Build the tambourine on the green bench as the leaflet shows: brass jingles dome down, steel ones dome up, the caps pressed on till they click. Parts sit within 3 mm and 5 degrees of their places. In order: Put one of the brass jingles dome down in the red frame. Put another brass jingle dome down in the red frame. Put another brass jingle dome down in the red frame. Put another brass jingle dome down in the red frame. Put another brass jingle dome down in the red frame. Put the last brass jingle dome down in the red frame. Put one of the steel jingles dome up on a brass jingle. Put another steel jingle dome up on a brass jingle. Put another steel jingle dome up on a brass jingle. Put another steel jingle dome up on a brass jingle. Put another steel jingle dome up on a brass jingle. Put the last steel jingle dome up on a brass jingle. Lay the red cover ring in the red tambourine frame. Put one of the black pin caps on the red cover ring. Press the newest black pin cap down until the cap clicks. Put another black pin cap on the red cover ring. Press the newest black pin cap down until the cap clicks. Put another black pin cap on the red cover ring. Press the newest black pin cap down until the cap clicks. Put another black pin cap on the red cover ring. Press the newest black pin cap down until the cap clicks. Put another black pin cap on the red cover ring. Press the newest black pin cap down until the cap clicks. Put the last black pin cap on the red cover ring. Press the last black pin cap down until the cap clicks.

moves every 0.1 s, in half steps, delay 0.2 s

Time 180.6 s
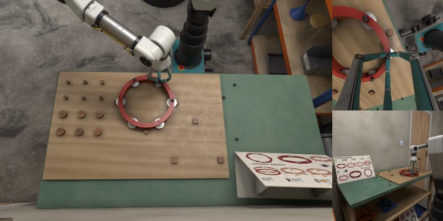C571 R505741371500600500584500554011t500489699i509506700m489507700e428647409

hold
Rt500498500i502501500m499500500
R503496503
R503490503
R503484500i501500500
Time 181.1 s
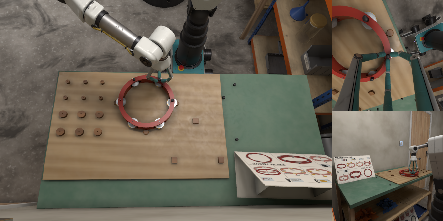C571 R505741371500600500584500554016t500486699i511507700m487508700e428647409

R503480500
R504480499
hold
hold
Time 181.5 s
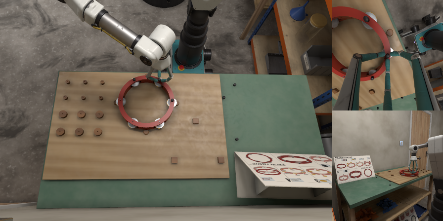C571 R505739371500600500584500554017t500485699i513508700m487508700e428647409

hold
R501496502t500503500i497498500m503498500
Rt500505500i495497500m505497500
Rt500505500m505497500
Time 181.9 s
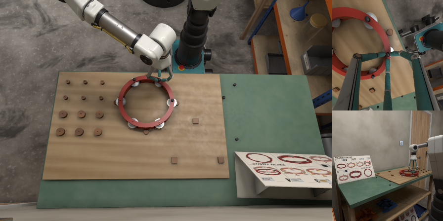C571 R506738370500600500584500554016t500486699i512507700m487507700e428646409

Rt500505500i495497500m505497500
Rt500505500i495497500m505497500
Rt500505500i495497500m505497500
Rt500501500i498499499m502499499
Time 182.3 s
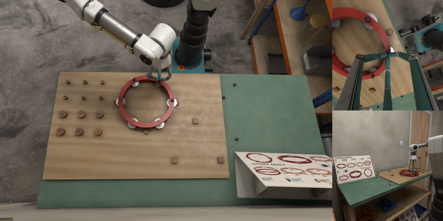C571 R506737370500600500584500554001t500493700i506504700m494504700e428646409

R503502503t500505498i493495497m507496497
R503504503t500506498i492495497m508496497
R503508503
R501508502
R501512502i493496497
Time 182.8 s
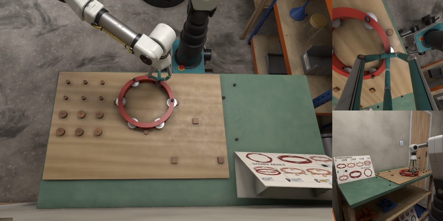C571 R506738371500600500584500554000t500494700i505503700m495503700e428647409

R501512502
R500512500t500506497i491495496m509495496
Rt500508497i489494496m510494496
hold
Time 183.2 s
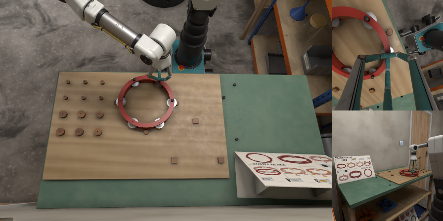C571 R506738371500600500584500554000t500495700i505503700m495503700e428647409

hold
R504490502
R514472502t500507498
R548464502t500503498i494496497m506497497
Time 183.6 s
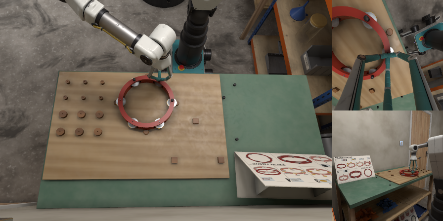C571 R506738371500600500584500554000t500495699i505503699m495503699e428647409

R588462504t500495500i503501499m497501499e555462438
R622476505t500490500i509505500m492505500e581458409
R640488505t500491501m492505501e604462396
R649494506m494504501e612468397
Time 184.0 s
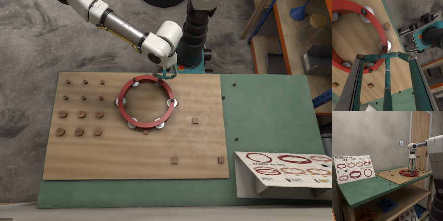C571 R516733371500600500584500554006t500490699i508504699m492504699e436642400

R650498508t500498500e622476402
R649498506e625480413
R649498506
R649498506
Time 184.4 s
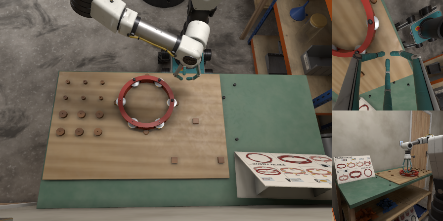C571 R540733371499600500584501554019t500484700i514508700m486508700e456636383

R649498506
R650500508
R649500506
R649508506e639510466
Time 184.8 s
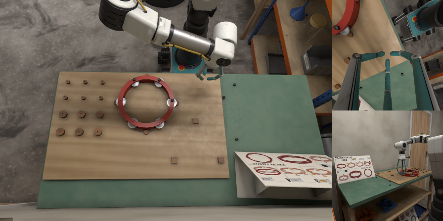C571 R564733371499600500584501554019t500484699i514508700m486508700e480635372

R644522507e640518473
R633546506e632528479
R617566506e617544483
R591568504
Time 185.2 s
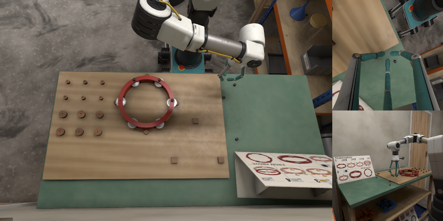C571 R587736372499600500584501554019t500484699i514508700m486508700e503637367

R567558503
R538536503
hold
hold
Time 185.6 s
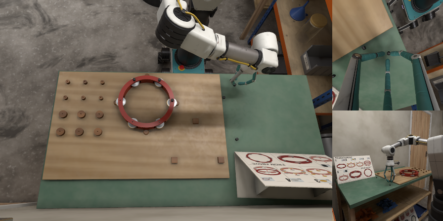C571 R600746372499600500584500554019t500484699i514508700m486508700e517644365

hold
hold
hold
hold
R500510503
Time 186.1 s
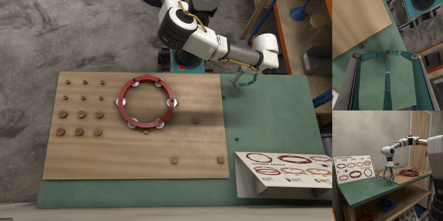C571 R600747372500600500584500554019t500484699i514508700m486508700e517644365

R497524505
R497534505
R498532504
R501522504
hold
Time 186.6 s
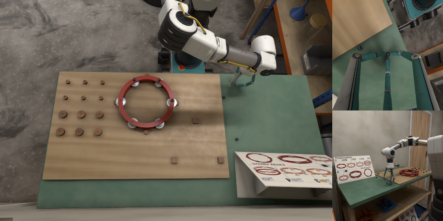C571 R600751373500600500584500554019t500484699i514508700m486508700e517646365

hold
Rt500503500i497498500m503498500
Rt500505500i495497500m505497500
Rt500505500m505497500
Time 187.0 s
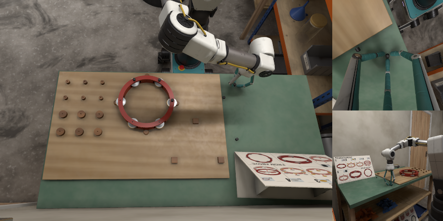C571 R599753373500600500584500554018t500485699i513507700m487508700e517647364

Rt500505500i495497500m505497500
Rt500502499i497498498m504498498
Rt500506497i491495496m509495496
hold
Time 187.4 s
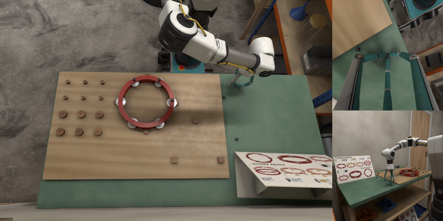C571 R600753373500600500584500554010t500489700i510505700m490506700e517647364

hold
hold
R501478502t500505499
R501454502m508495497
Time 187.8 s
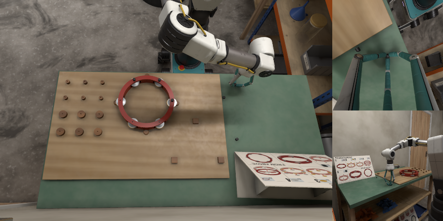C571 R599753373500600500584500554008t500489699i509505699m491506700e517647364

R500422500
R495404497
R472408484
R444426468
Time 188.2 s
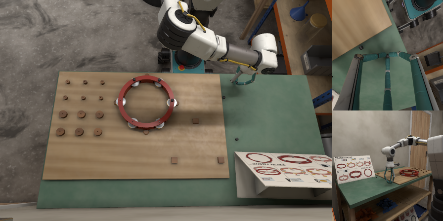C571 R599743372500600500584500554009t500489699i509505699m491506700e515642365

R413456449
R393478437
R384494432
R378500431
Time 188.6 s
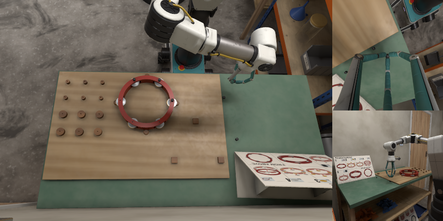C571 R588734366500600500584500554008t500489699i509505699m491506700e502638367

R377502430
R377502430e390508526
R378500428
R378500428
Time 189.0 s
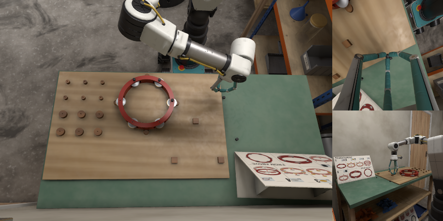C571 R567734354500600500584500554008t500489699i509505699m491506700e482640370

R378500428
R378502428
R378502428
R377502430
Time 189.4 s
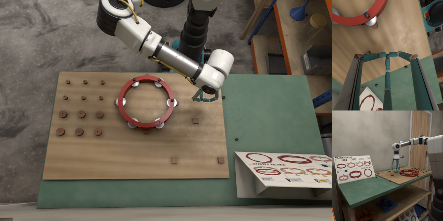C571 R548735342501600500584499554008t500489699i509505699m491506700e467641375

R377502430
R377500430e444516532
R380500430e453516528
R385500433e462516523
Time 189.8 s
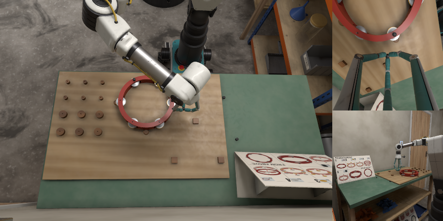C571 R527735330500600500584499554008t500489699i509505699m491506700e456645381

R404500444e471512518
R428500458e478510515
R458498477
Ri492497497m507494497
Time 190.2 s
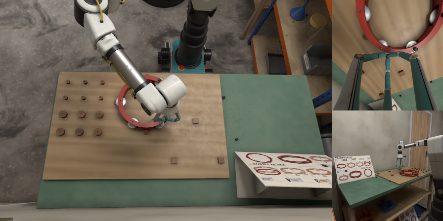C571 R510736321500600501584499554008t500489699i509505699m491506700e450646385

hold
hold
hold
hold
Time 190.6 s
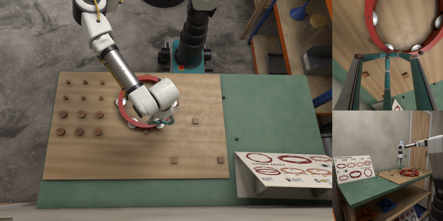C571 R508736319500600500584500554008t500489699i508505699m490505700e450647385

Rt500506498i494496498m509496497
hold
hold
R500500503
R498502504
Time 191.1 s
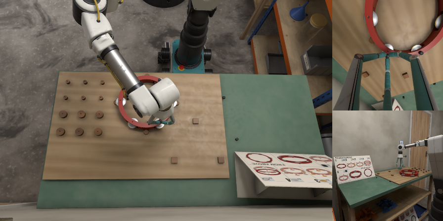C571 R508736319500600500584500554008t500489699i509505699m491505700e450647385

R497506505
R495506507
R496508508
R496508508
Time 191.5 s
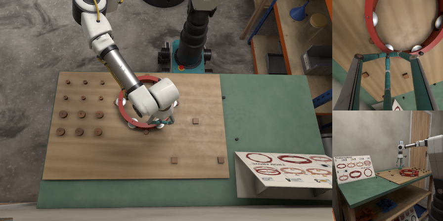C571 R507737319500600500584500554008t500489699i509505699m491505700e449647385

R498508507
R500508503
R501510502
R501510502
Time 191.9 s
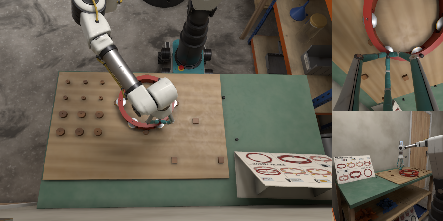C571 R506738320500600500584500554008t500489699i509505699m491505700e448648386

R501508502
hold
hold
R503498503
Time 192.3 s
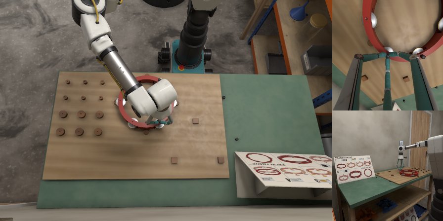C571 R506740320500600500584500554008t500489699i509505699m491505700e448649386

hold
hold
hold
Rt500504499i494497498m506496498
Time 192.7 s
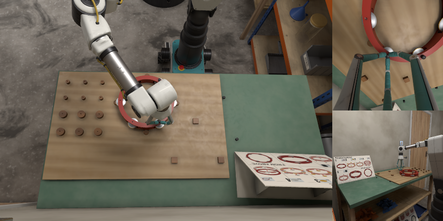C571 R506740320500600500584500554008t500489699i509505699m491505700e448649386

Rt500501499i498499499m502499499
Rt500499500i501500500m499500500
Rt500499500i501501500m499501500
Rt500498500i502501500m499501500
Rt500498500i502501500m499501500
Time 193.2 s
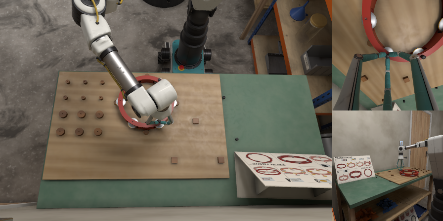C571 R506740320500600500584500554011t500488699i510505700m490506700e448649386

Rm499501500
Ri501501500m498501500
Ri501501500
R501492502
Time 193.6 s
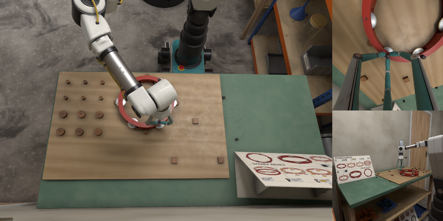C571 R506740320500600500584500554016t500486699i512507700m488507700e448649386

R501484502
R503480500
R503478500
hold
hold
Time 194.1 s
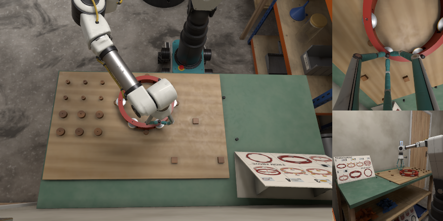C571 R506739320500600500584500554017t500486699i513507700m487508700e448648386

hold
Rt500502501i497498500m503498500
Rt500504501i495497500m505497500
Rt500505500
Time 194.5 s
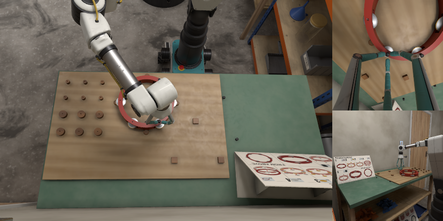C571 R506737320500600500584500554017t500486699i513507700m487508700e448647386

Rt500506500i495497500m505497500
Rt500506500i495497500m505497500
Rt500506500i495497500m505497500
Rt500503499i497498499m504498499
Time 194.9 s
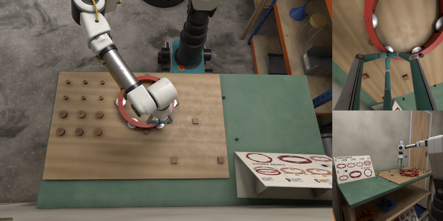C571 R506737320500600500584500554003t500492700i507504700m493504700e448647386

R503500503t500506498i493496497m508495497
R503504503t500507498i492496497
R503506503
R501508502t500506498
R501510502t500509496i489494495m511493495
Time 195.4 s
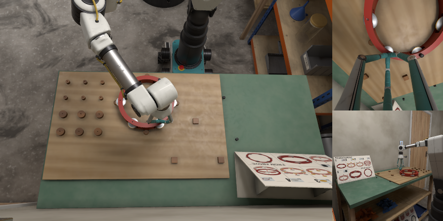C571 R506738320500600500584500554000t500495700i505503700m495503700e448648386

R501512502
hold
Rt500508497
hold
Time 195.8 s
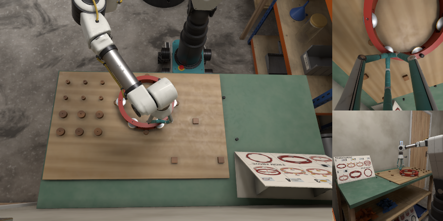C571 R506738320500600500584500554000t500495699i505503700m495503700e449648386

hold
R504490502
R513474500i490494496m510493496
R546464494t500503498i494496497m506496497
R582462488t500495500i503501499m497501499
R616476484t500490500i508504500m491504500
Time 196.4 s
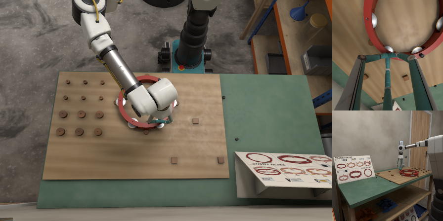C571 R507737320500600500584500554000t500495699i505503700m495503700e450647385

R633488481t500491500i508505500m491505500e596490441
R641494477t500494500e608494439
R643496477500500500500e611500444
R643498477
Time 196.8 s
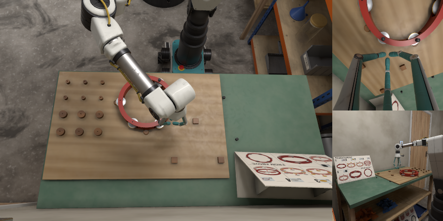C571 R525733317500600501584500554016t500485699i512507699m487507700e464645376

R642500479
R642500479
R642498479
R642498479
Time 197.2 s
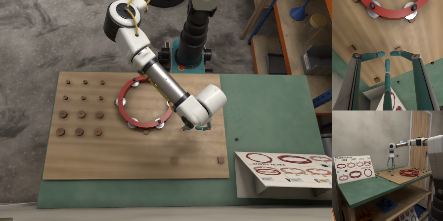C571 R547733312499600501584500554019t500484699i513508699m486508700e483646368

R642500479
R639510478
R637524480
R626548481
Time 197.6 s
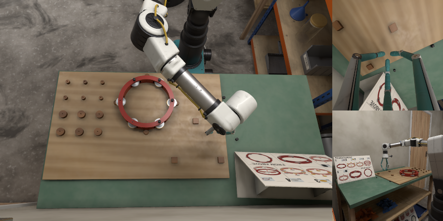C571 R570733308500600501584500554019t500484699i513508699m486508700e505649364

R611566485
R585568488
R561556492
R535532495
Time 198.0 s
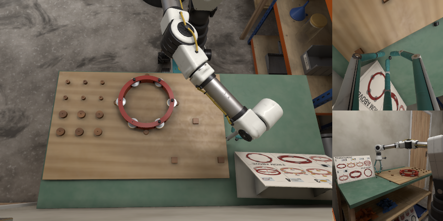C571 R590741305500600502584500554019t500484699i513508699m486508700e526659364

hold
hold
hold
hold
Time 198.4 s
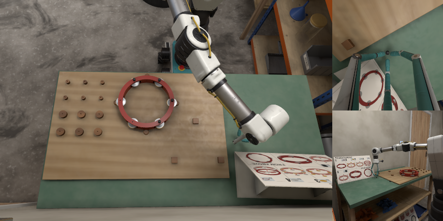C571 R596747304500600501584500554019t500484699i513508699m486508700e532662365

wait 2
R498510504
R495522507
R495532507
R497532505
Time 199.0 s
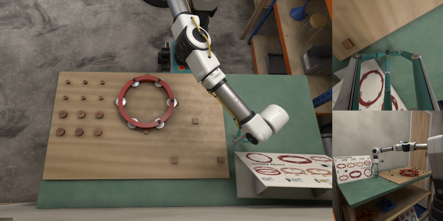C571 R595748304500600500584500554019t500484699i513508699m486508700e531663365

hold
R500510503
hold
Rt500502500i498499500m503499500
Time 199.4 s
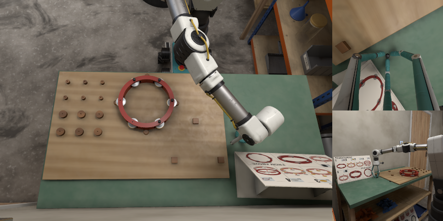C571 R595753304500600501584500554019t500484699i513508699m486508700e531665365

Rt500504500i496498500m505498500
Rt500504500
Rt500504500i496498500m504497500
Rt500504500i496498500m505497500
Rt500502499i497498499m504497498
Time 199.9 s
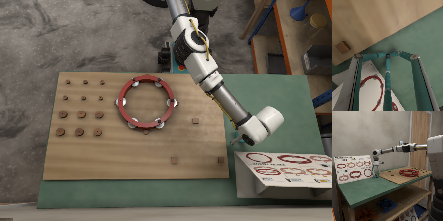C571 R595753304500600500584500554011t500488699i510506699m490506700e531665365

Rt500505497i492495496m508495496
hold
Rt500506498i493496497m507496497
hold
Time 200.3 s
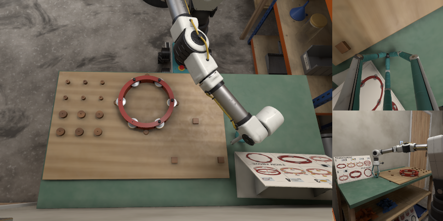C571 R595753304500600500584500554009t500488699i510505699m491505699e531665365

hold
R501478502i494496498
R501456502
R500422503
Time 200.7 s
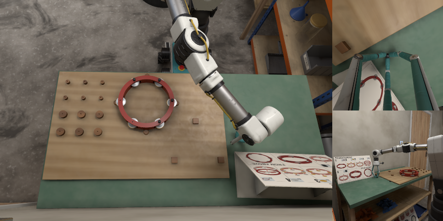C571 R595753304500600501584500554008t500489699i509505699m491505699e531665365

R494404505
R468406508
R435424511
R400454516
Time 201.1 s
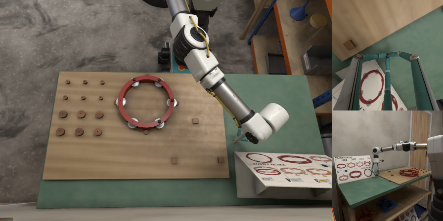C571 R594741304500600500584500554009t500489699i509505699m491505699e528657365

R376478518e370462494
R363494520
R360498520
R358500521
